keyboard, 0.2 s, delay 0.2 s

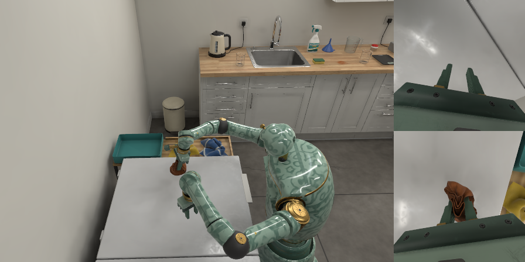R -118 1088 1084, -24 97 0, -37 -10 93, 20. L -37 1045 748, 0 100 0, -81 0 -58, 35. Base. Camera 1238, -1 61 79, 100 1 0

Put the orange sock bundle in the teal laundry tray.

R> a30 w22 k4 e11 j2 x1 L> a7 w14 q15
